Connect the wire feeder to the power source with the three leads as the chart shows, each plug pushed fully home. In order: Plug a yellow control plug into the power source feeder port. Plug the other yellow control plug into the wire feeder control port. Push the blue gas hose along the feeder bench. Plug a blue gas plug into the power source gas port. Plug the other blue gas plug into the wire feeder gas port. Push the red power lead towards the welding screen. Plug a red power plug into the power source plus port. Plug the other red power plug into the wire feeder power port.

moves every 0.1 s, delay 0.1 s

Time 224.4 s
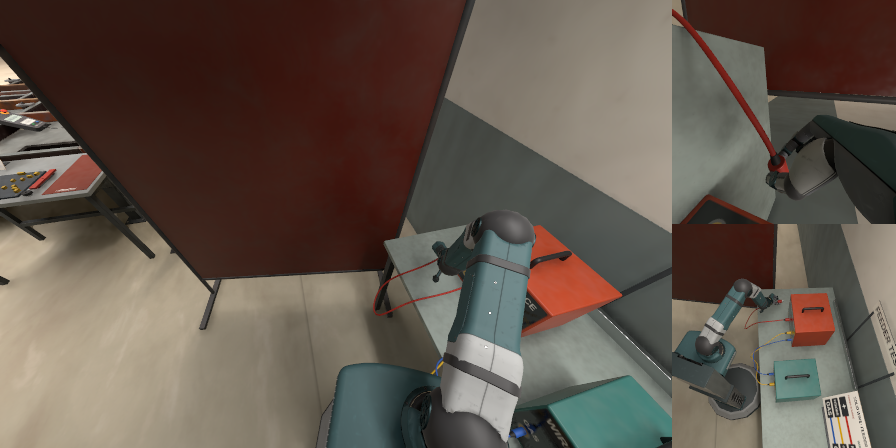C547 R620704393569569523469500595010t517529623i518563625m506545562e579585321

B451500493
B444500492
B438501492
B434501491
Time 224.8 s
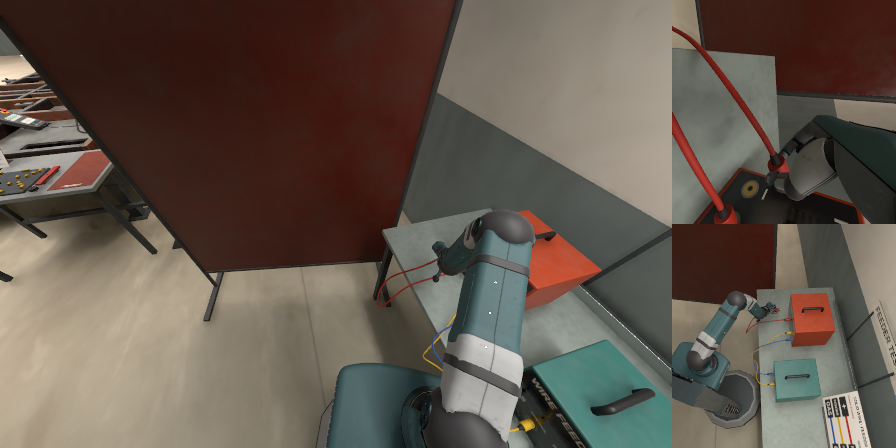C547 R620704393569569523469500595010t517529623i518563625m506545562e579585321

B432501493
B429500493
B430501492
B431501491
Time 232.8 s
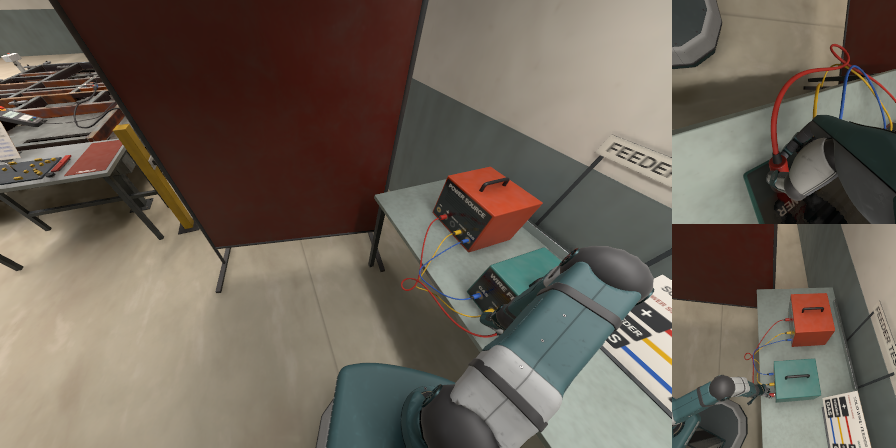C547 R652722318571567479464560571009t517531623i516564625m506545562e608583297

R513498506t498533485
R513498506t501533485
R511499505
hold
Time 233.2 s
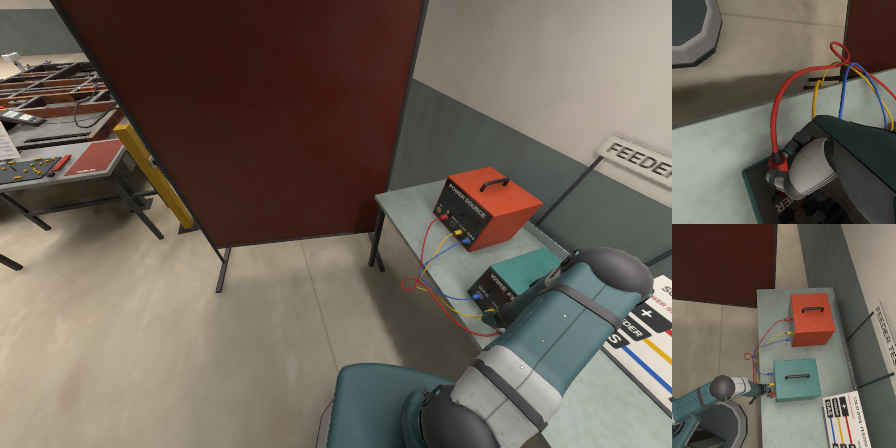C547 R654722319571567479464561571009t519531623i516564625m506545562e608584297

R509498504
hold
hold
R505499502
R500500501
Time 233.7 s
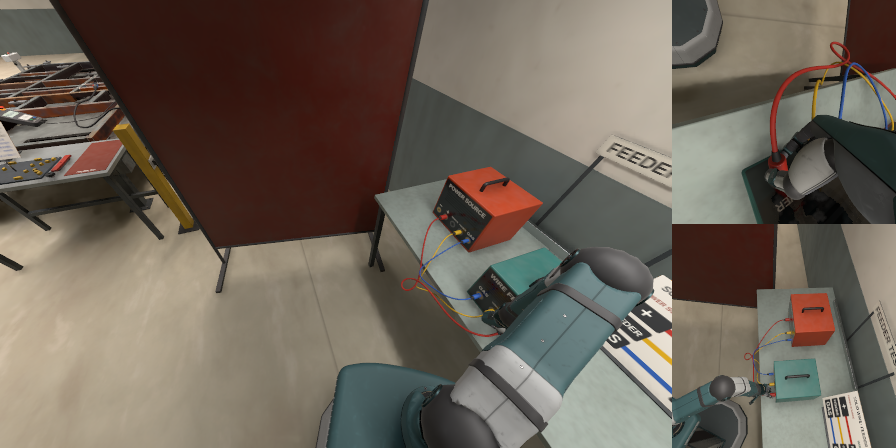C547 R654722319571567479464561571009t520531623i517564625m506545562e608583296

R498500500
R497500499
hold
Rt502534484
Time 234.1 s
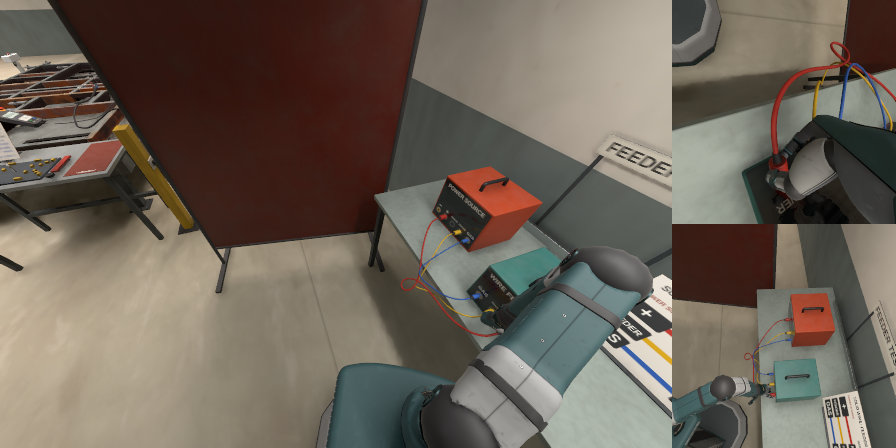C547 R652722319572567480465560571009t518531623i516564625m506545562e607583297

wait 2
R499499500t501518494i503480493
R500499500t499500500i500499500
Rt500498500i500502500
Rt500496500i500504500
Rt499493500i500506500m500499503
R499499501t498492501i500506500m500498507
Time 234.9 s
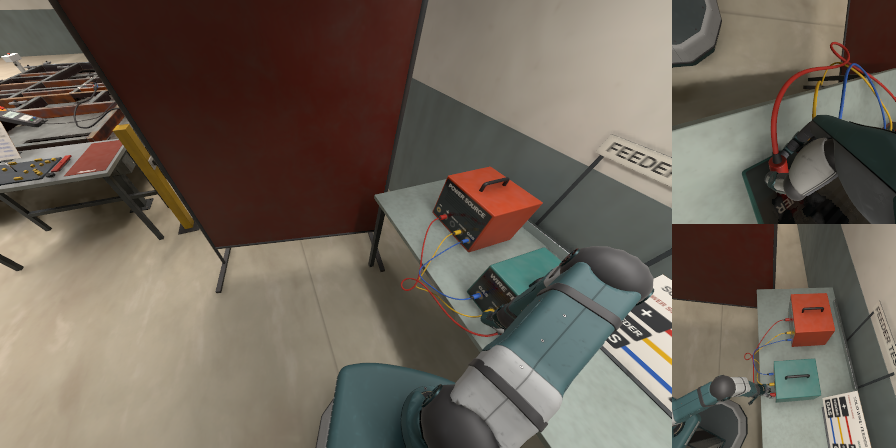C547 R652722319572567479464560571014t518528623i516568626m506545562e607583297

R494495501500499500500t498495501i500503500m500499508
R489490502500498500500m500499507
R484485503500497500500t499500500m500500505
R481480504500497500500
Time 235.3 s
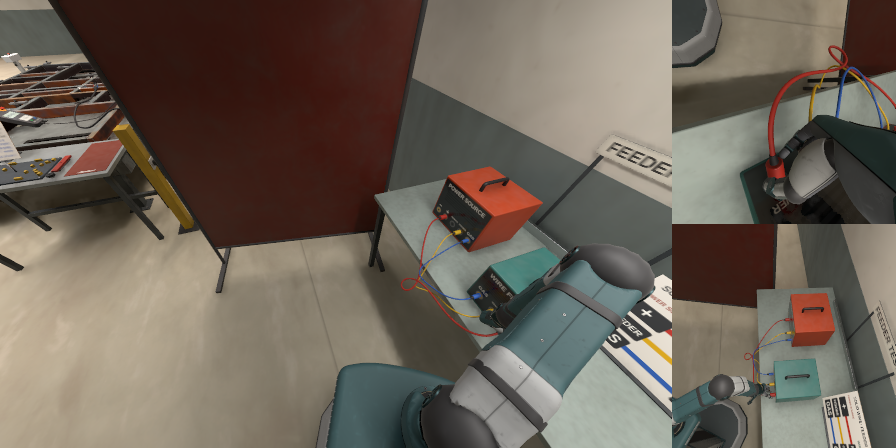C547 R649719320572567481463560571021t516521624i516572626m506543571e604579297

R478471504500496500500m500501502
R476463503500497501500
R477456501503504503500
R479453499506513505500
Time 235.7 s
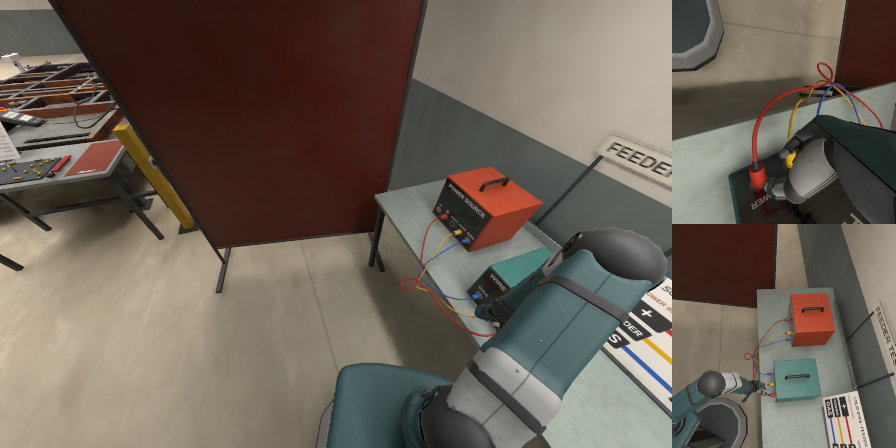C547 R640706321572567484460560569021t516522624i516572626m506544574e595565294

R482455498508520507500
R486460498509523509500
R488463497509525509500
R490466497509525509500
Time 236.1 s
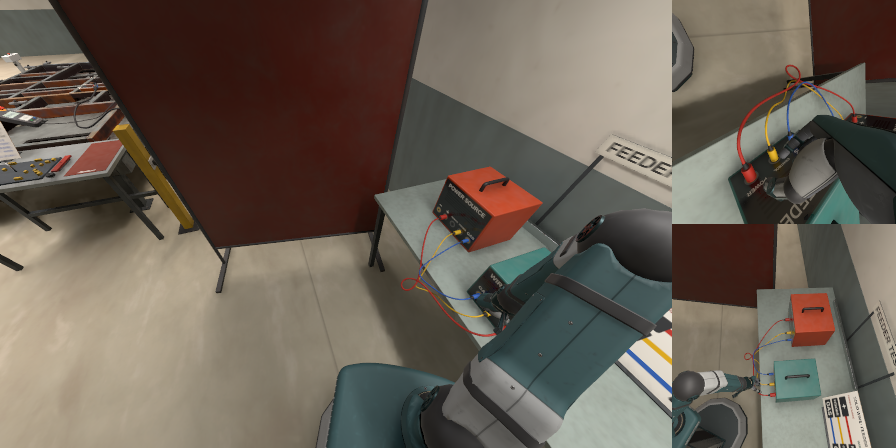C547 R632688320559577474477547585021t516522624i516572626m506544574e583550285

R490467496509525509500
R490468496508525509500
R491470496508523508500
R492472497507521507500
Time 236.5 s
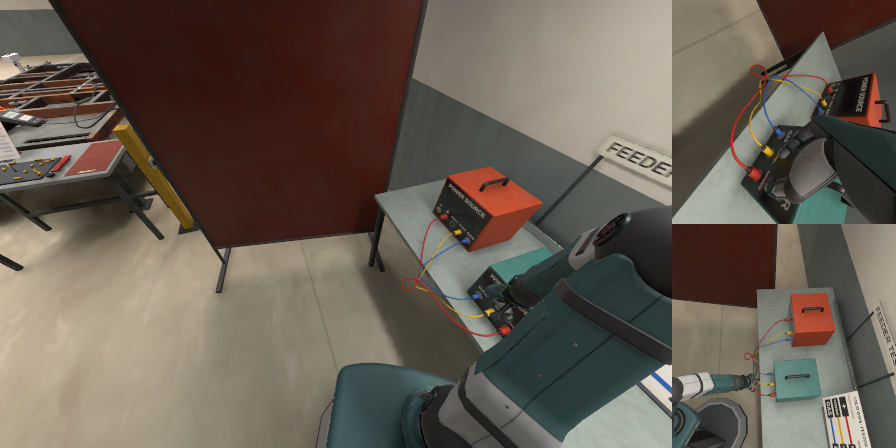C547 R626674318537587467505534594021t516522624i516572626m506544574e573542276

R493477497506518506500
R495483497505514505500
R497491499
R499497500501502501500
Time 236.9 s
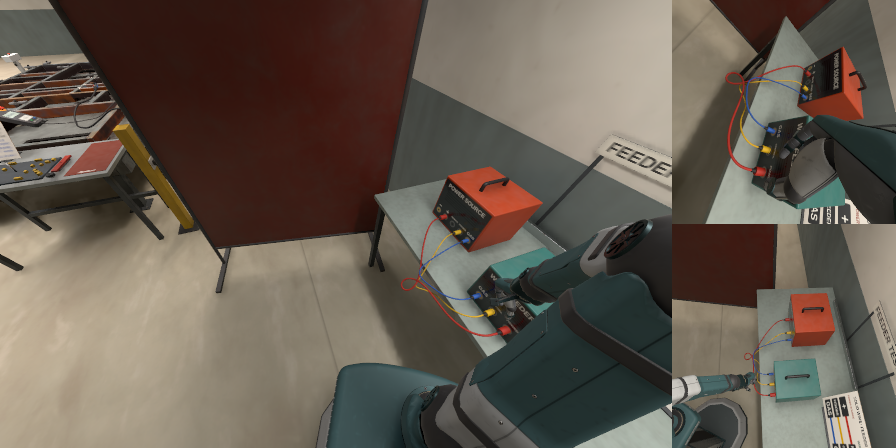C547 R623665317523592468525527593021t516522624i516572626m506544574e567538271

hold
hold
hold
hold
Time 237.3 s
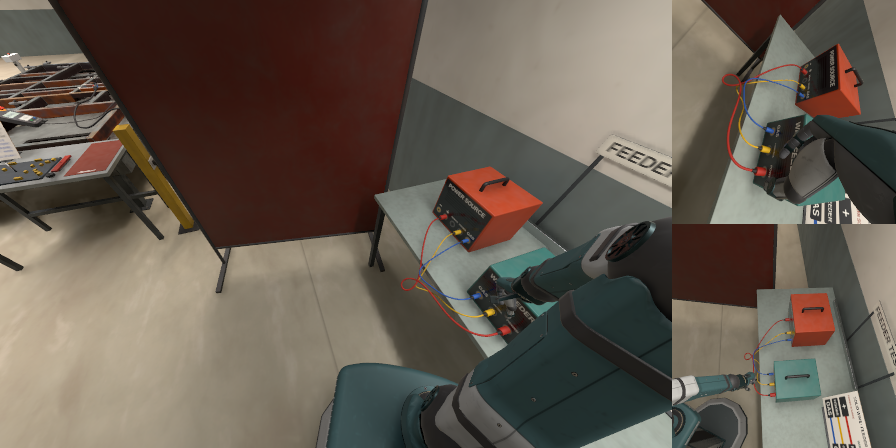C547 R623665317522592468526527593021t516522624i516572626m506544574e567538271

hold
hold
hold
hold
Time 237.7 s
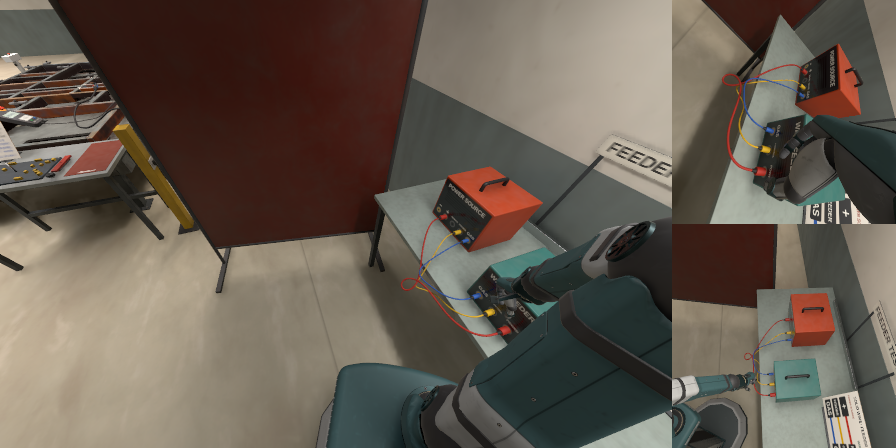C547 R623665317522592468526527593021t516522624i516572626m506544574e567538271

hold
hold
R500500500500500500500
done
